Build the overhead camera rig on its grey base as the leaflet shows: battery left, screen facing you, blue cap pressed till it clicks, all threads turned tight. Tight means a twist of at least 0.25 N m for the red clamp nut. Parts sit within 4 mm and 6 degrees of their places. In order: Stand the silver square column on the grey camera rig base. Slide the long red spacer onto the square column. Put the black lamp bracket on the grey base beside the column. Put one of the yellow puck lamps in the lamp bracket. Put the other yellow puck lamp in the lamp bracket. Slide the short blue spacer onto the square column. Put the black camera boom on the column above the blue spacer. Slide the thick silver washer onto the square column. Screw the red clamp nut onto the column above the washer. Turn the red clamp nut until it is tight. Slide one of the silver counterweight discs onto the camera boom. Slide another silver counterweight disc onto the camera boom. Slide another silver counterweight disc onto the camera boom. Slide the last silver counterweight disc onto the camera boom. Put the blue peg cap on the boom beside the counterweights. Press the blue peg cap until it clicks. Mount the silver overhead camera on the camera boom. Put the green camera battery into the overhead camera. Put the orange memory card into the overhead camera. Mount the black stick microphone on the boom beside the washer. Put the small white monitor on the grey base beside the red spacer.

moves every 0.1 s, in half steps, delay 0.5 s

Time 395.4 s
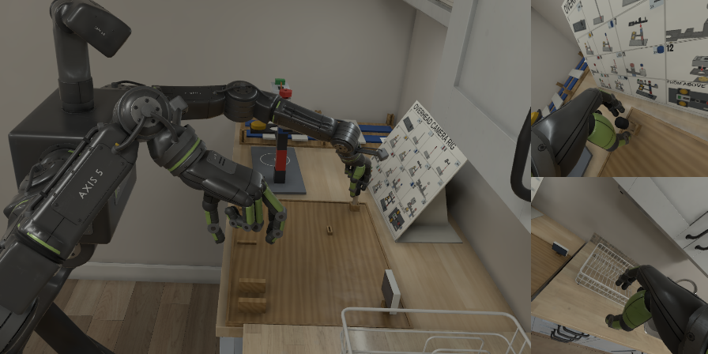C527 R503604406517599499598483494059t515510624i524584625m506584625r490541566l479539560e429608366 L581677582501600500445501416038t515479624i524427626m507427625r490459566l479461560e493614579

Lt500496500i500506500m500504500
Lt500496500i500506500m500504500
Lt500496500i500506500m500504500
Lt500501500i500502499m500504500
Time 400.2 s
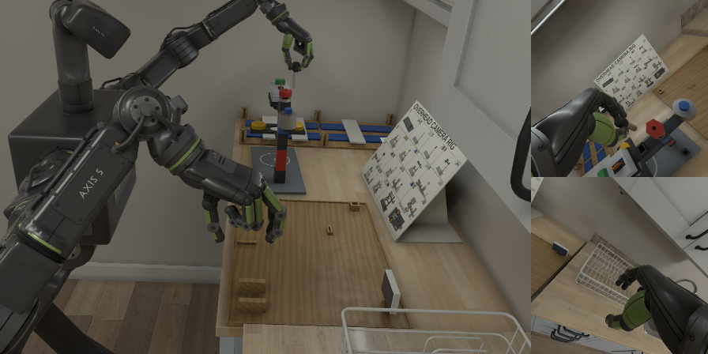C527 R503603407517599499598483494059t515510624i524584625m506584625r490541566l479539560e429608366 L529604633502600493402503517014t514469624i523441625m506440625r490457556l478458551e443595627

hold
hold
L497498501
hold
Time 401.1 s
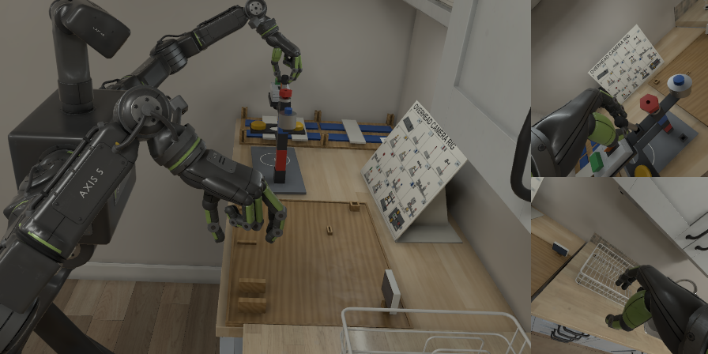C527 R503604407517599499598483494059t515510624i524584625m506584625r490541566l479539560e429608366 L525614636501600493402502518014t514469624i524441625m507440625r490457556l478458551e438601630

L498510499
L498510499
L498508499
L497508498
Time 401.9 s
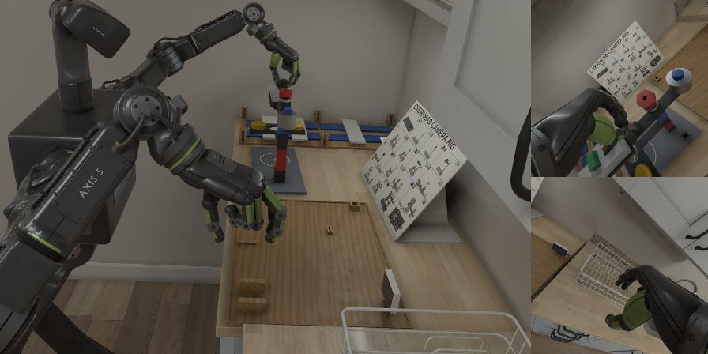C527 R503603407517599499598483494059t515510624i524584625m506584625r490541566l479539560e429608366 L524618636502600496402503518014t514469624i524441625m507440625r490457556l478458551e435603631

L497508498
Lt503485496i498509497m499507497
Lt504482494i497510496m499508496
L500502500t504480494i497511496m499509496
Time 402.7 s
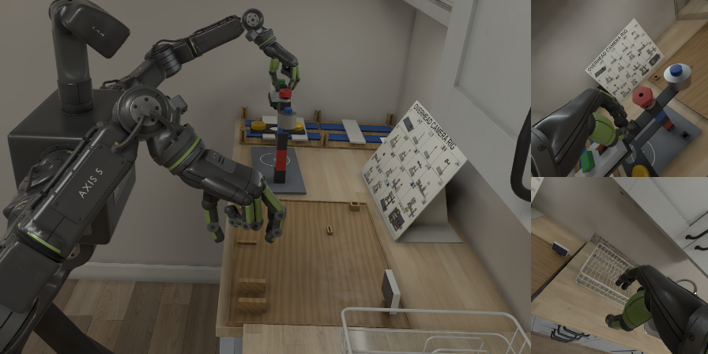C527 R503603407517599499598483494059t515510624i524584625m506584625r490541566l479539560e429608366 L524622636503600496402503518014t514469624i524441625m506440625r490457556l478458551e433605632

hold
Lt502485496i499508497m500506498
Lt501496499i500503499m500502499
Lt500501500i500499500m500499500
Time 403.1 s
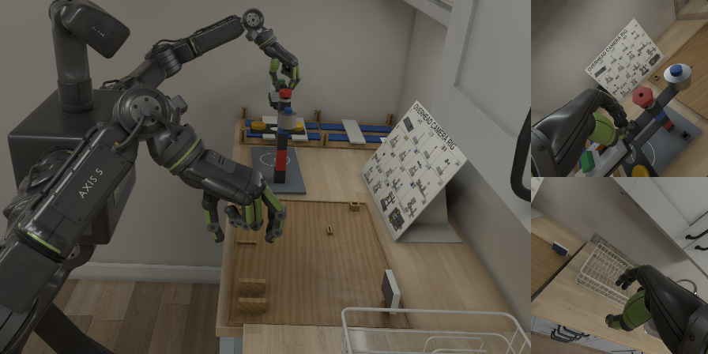C527 R503604407517599499598483494059t515510624i524584625m506584625r490541566l479539560e429608366 L524622636502600496402503518013t515469624i523441625m506440625r490457556l478458551e433605632

Lt500503500i499496500m500497500
Lt500505500i500494500m500494500r500500501
Lt500507500i500490500m500491500r500501502l500500503
Lt501504500i500493500m500494500r500502506l500501504
Lr500501504l501502506
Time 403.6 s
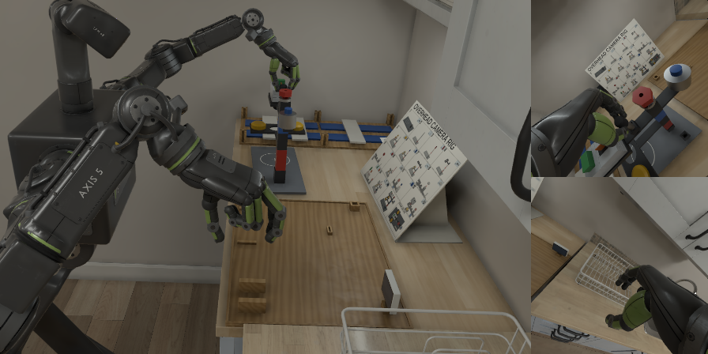C527 R503603407517599499598483494059t515510624i524584625m506584625r490541566l479539560e429608366 L524621636503600496402503518015t515470624i524441625m506440625r490457556l478458551e433605632

L498492499t500499500r500501506l501501503
L498468499r500501505l500500502
L497444494l500500502
L482432471501496498500r500500502
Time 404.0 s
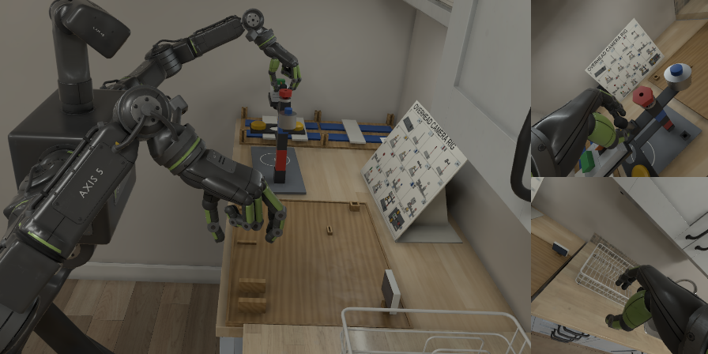C527 R503603407517599499598483494059t515510624i524584625m506584625r490541566l479539560e429608366 L524622636502600496402503518030t514476624i524432625m506432625r490458557l478458553e433605632

L463436447502490497500
L447454427502482492500
L439474413501478489500l501501501
L436486409501478489500
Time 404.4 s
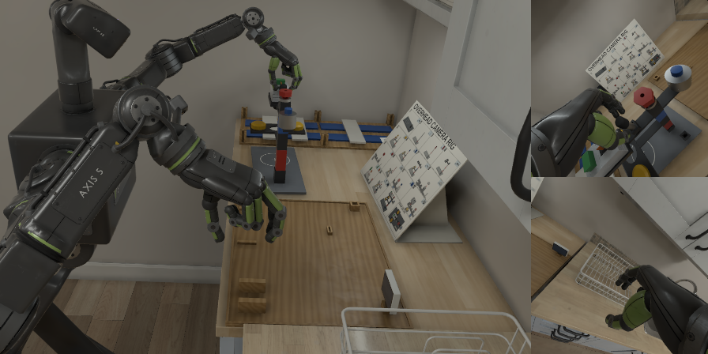C527 R503603407517599499598483494059t515510624i524584625m506584625r490541566l479539560e429608366 L524618636503600496402503518031t515476624i523430625m506431625r490460565l478460557e435603631

L439492408501478489500
L443496413502480492500
L450494421501482494500
L459494438500488496500
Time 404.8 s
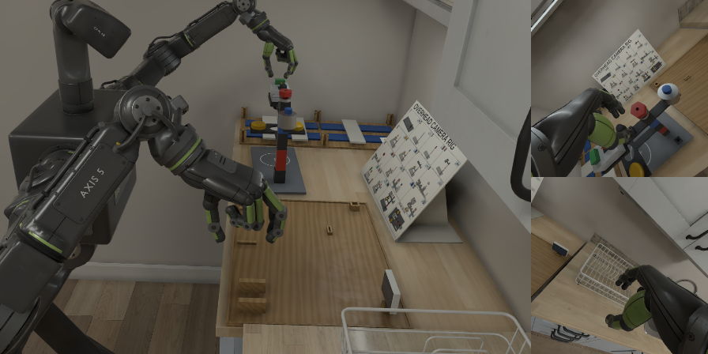C527 R503604407516599499598483494059t515510624i524584625m506584625r490541566l479539560e429608366 L516606624507600498401508509031t515476624i523430625m506431625r490460566l478460559e428605633

L470494456
L485496478500498500500
L495498493
hold
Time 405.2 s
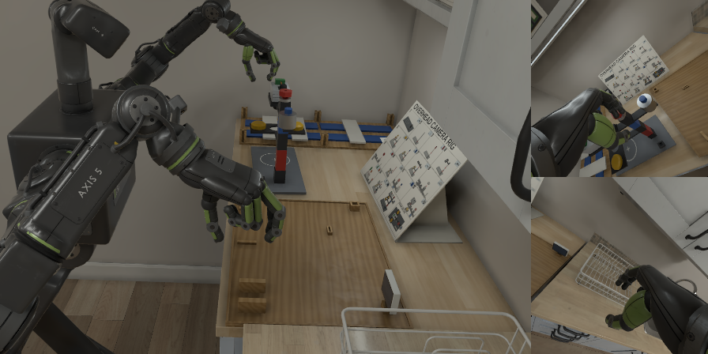C527 R503603407517599499598483494059t515510624i524584625m506584625r490541566l479539560e429608366 L505605607515599501401515495031t515476624i523430625m506431625r490460566l479461559e423608633

hold
hold
hold
L501498498
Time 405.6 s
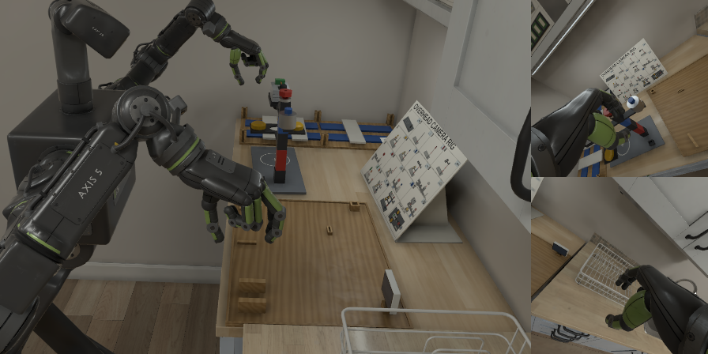C527 R503603407517599499598483494059t515510624i524584625m506584625r490541566l479539560e429608366 L499604597517598503402517488031t515476624i523430625m506431625r490460566l479461559e423607633

hold
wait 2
B500501504
B501504515
B502508529
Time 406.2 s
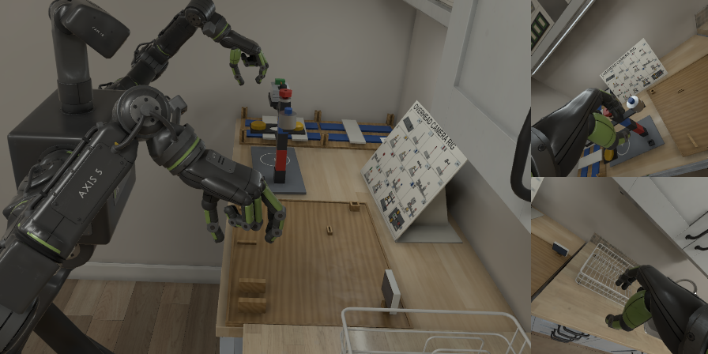C527 R503603407517599499598483494059t515510624i524584625m506584625r490541566l479539560e429608366 L499604596517599503402517489031t515476624i523430625m506431625r490460566l479461559e423607633

B502511542
B502514554
B503517563
B503518570
B503519573
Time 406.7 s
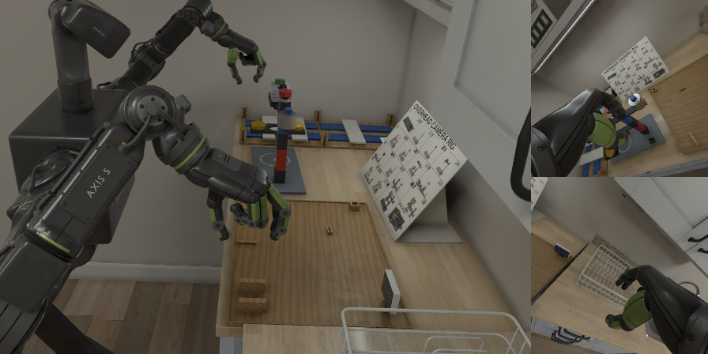C527 R506604410517599500599483497059t515510624i524584625m506584625r490541566l479539560e432608367 L496604599517599503402517486031t515476624i523430625m506431625r490460566l479461559e421607634

B503519572
B503518569
B502517563
B502514554
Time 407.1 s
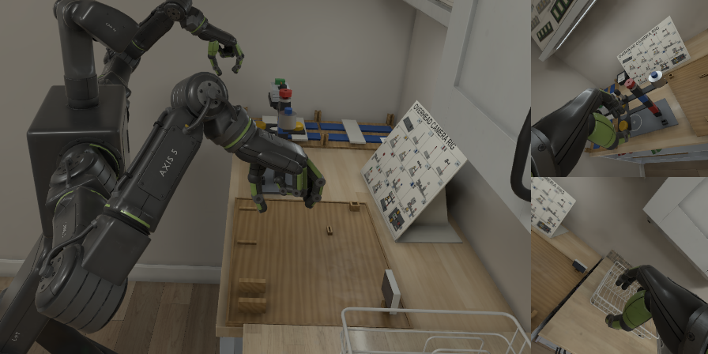C527 R521604435516599502598483514059t515510624i524584625m506584625r490541566l479539560e453608378 L479604620516599506406517469031t515476624i523430625m506431625r490460566l479461559e400607640

B502511543
B501508530
B501504515
hold
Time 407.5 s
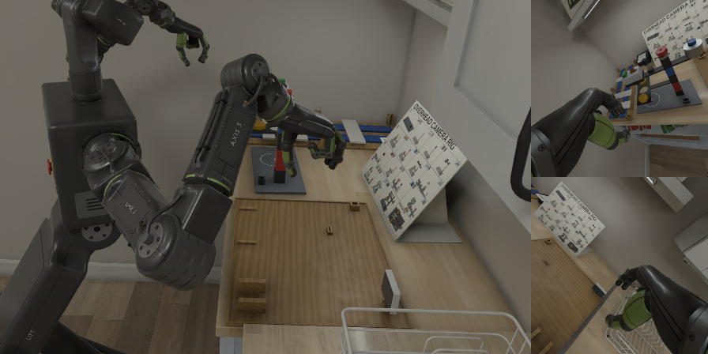C527 R533604469515599506592484534059t515510624i524584625m506584625r490541566l479539560e479608399 L452604641514599509415517450031t515476624i523430625m506431625r490460566l479461559e371607644

hold
hold
hold
hold
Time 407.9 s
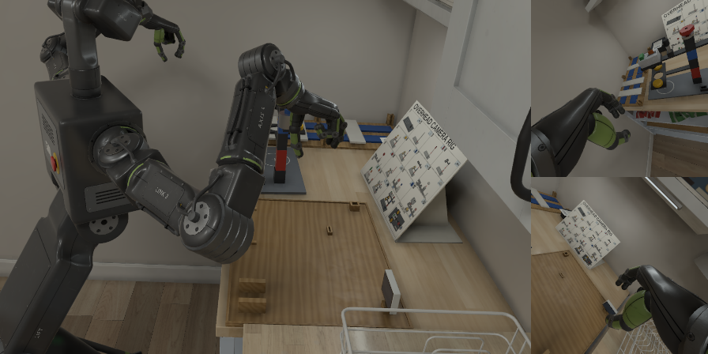C527 R535603489515599507588483545059t515510624i524584625m506584625r490541566l479539560e493608415 L435604650513599511422517440031t515476624i523430625m506431625r490460566l479461559e351607642

R500500500t500501500i499499500m500499500
R517518493501502502500t500512500i499488500m500488500
R538538485505506504500i500488500
R557558479511510507500t500511500i500493500m500493500
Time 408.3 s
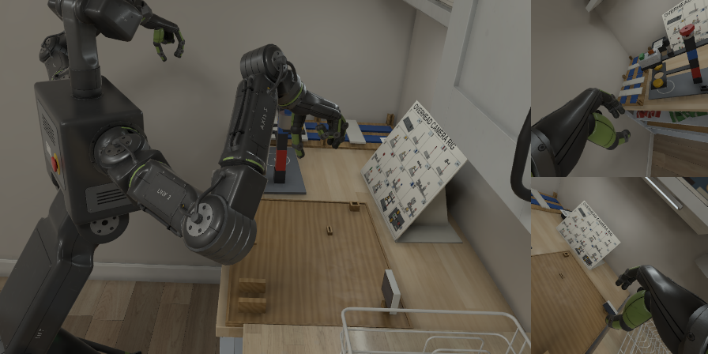C527 R536604487515599508588483545059t515510624i524584625m506584625r490541566l479539560e493608415 L436604649513599511421517441031t515476624i523430625m506431625r490460566l479461559e352607642

R568570474518512511500t500503500i500496500m500496500
R572574472522514515500t500499500i500499500m500499500
R573576474525516515500t500503499i500496499m500497499r500500499l500500499
R573578474525518515500t500500499i500499500m500499500l501500500
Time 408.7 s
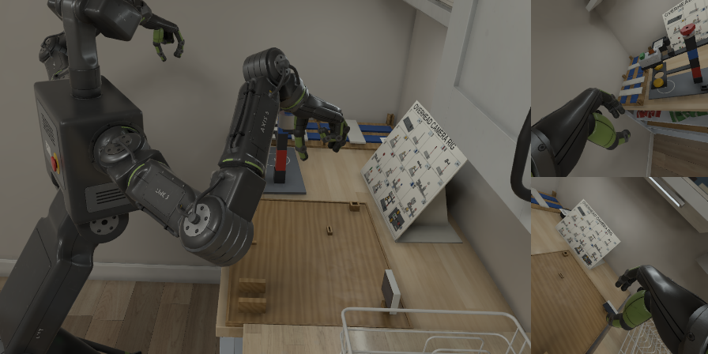C527 R538606487514599508588484544046t515516625i523577626m506577625r490541566l479539560e492609415 L436604649513599511421517440031t515476624i523430625m506431625r490460566l479461559e352607642

R573580474527520514500t500505499i500497500m500498500l500500499
R573580474529520513500t501509498i500496499m500496499r500500497l500500498
R570580473529518511500t501511499i499495499m500495499l500500497
R567582475528518509500t500497501i500503500m500502500r500500501l500500501
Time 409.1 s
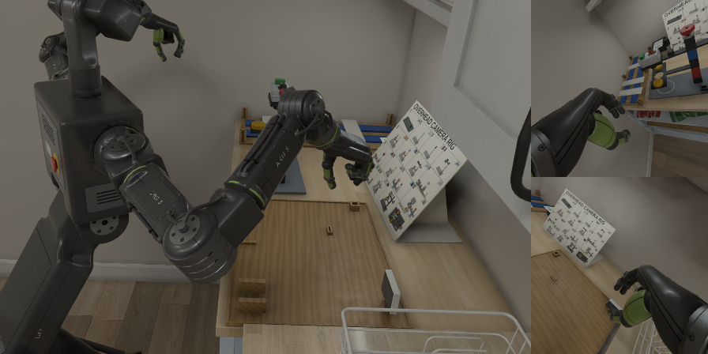C527 R555624482505597523594488531034t515522624i524571625m506571625r490541566l479539560e485614410 L436604649513599511421517440031t515476624i523430625m506431625r490460566l479461559e352607642

R563584477527518510500m500504501
R556584481523514508500
R545580486516512504500
R527566491511508503500
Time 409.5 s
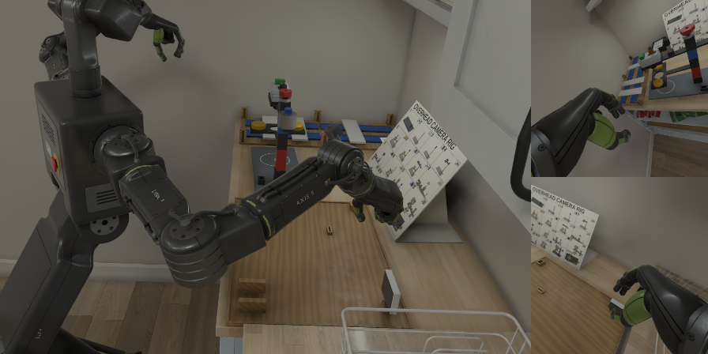C527 R569639477499592539598494518024t516529623i524567625m506568624r490541564l479539558e484614409 L436604649513599511421517440031t515476624i523430625m506431625r490460566l479461559e352607642

R512550497
R502526499
hold
hold
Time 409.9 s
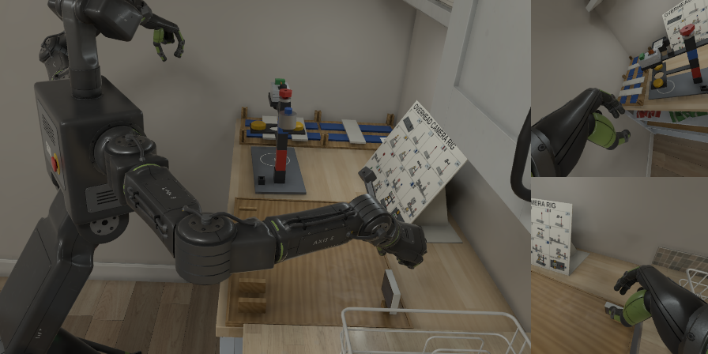C527 R583660472498583556600499505032t515524624i524570625m506571625r490541566l478539559e489615412 L436604649513599511421517440031t515476624i523430625m506431625r490460566l479461559e352607642

hold
R498498501
hold
E491500
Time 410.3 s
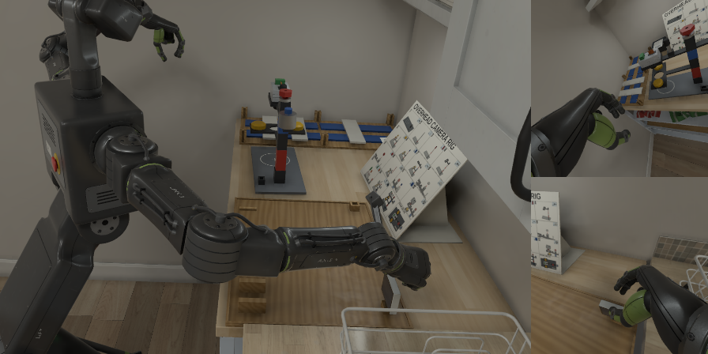C527 R584667472499582558600499503032t515524624i524571625m506571625r490541566l478539559e491615414 L436604649513599511421517440031t515476624i523430625m506431625r490460566l479461559e352607642

E468500
E435500
E406500
E391500
E396500
E420500
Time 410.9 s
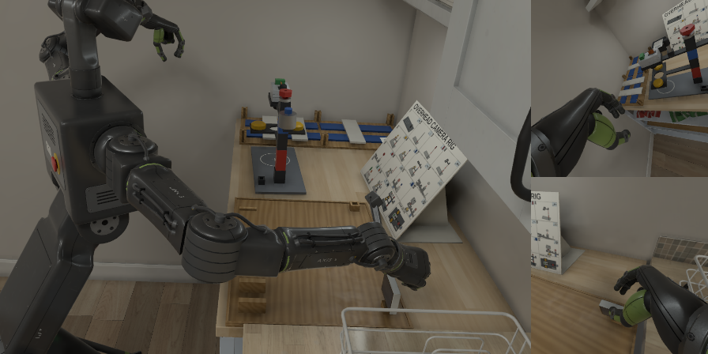C527 R584667472499582558600499503032t515524624i524571625m506571625r490541566l478539559e491615414 L436604649513599511421517440031t515476624i523430625m506431625r490460566l479461559e352607642

hold
hold
hold
hold
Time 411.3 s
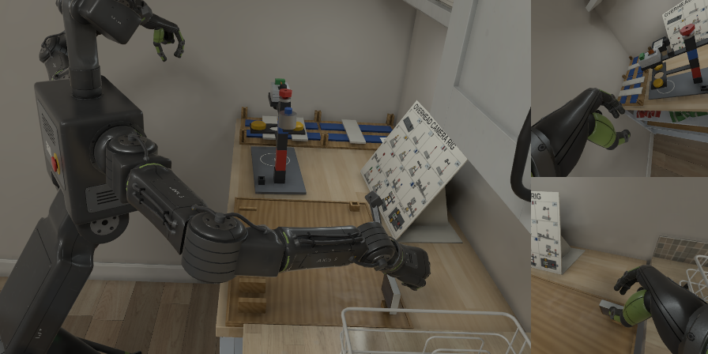C527 R584667472499582558600499503032t515524624i524571625m506571625r490541566l478539559e491615414 L436604649513599511421517440031t515476624i523430625m506431625r490460566l479461559e352607642

hold
hold
hold
R496512498497502501500
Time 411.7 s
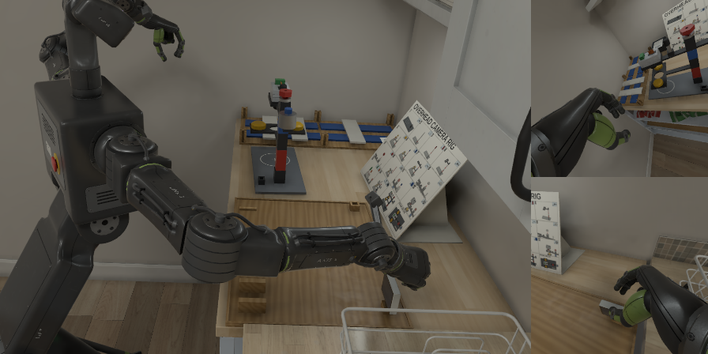C527 R584667472499582558600499503032t515524624i524571625m506571625r490541566l478539559e491615414 L436604649513599511421517440031t515476624i523430625m506431625r490460566l479461559e352607642

R495528498497502503500
R495538498497502503500
R496538498
R496532498499502502500
R496524498
R498512499
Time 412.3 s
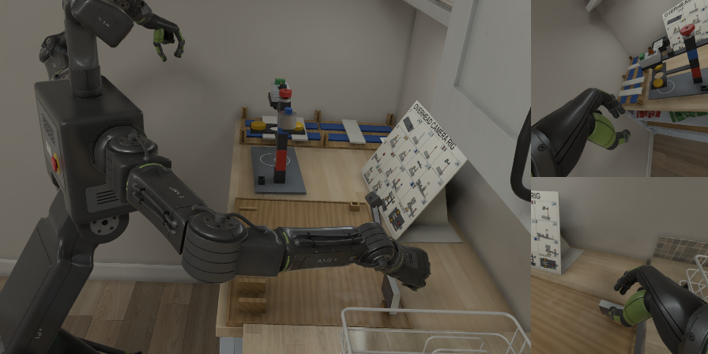C527 R584669472499582557600500502032t515524624i524571625m506571625r490541566l478539559e491615414 L436604649513599511421517440031t515476624i523430625m506431625r490460566l479461559e352607642

hold
Rt500505500i500496500m500495500
hold
Ri500496500m500495500
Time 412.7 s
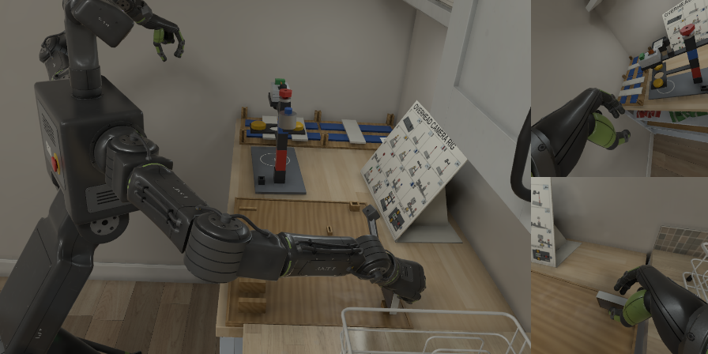C527 R583676471498583556600502501032t515524624i524571625m506571625r490541565l478539559e492616415 L436604649513599511421517440031t515476624i523430625m506431625r490460566l479461559e352607642

Rt500501500i500496500m500495500
Rt500499500i500496500m500495500
Ri500496500m500495500
Ri500496500m500495500
